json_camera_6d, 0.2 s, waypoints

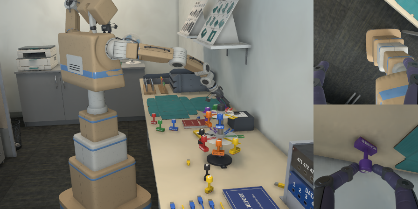R 430 5 1887, 57 68 46, -40 -26 88, 21, tips 0 -19 147, 0 18 147. L -345 -414 2127, 2 96 29, 66 21 -72, 126, tips 0 75 146, 0 -74 147. Base. Camera 635, -3 -96 -29
{"right": {"position": [0.430, 0.005, 1.887], "rotation": [-0.714, 0.690, -0.120, -0.400, -0.261, 0.879], "gripper": 0.021, "thumb": [0.000, -0.019, 0.147], "index": [0.000, 0.018, 0.147]}, "left": {"position": [-0.345, -0.414, 2.127], "rotation": [0.753, -0.211, 0.623, 0.657, 0.207, -0.725], "gripper": 0.126, "thumb": [0.000, 0.075, 0.146], "index": [0.000, -0.074, 0.147]}, "base": [0.000, 0.000, 0.000]}

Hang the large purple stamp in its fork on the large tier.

{"right": {"position": [0.427, -0.004, 1.883], "rotation": [-0.716, 0.687, -0.124, -0.399, -0.257, 0.880], "gripper": 0.004, "thumb": [0.000, -0.009, 0.143], "index": [0.000, 0.006, 0.142]}, "left": {"position": [-0.344, -0.414, 2.127], "rotation": [0.753, -0.212, 0.623, 0.658, 0.206, -0.725], "gripper": 0.126, "thumb": [0.000, 0.075, 0.146], "index": [0.000, -0.074, 0.147]}, "base": [0.000, 0.000, 0.000]}
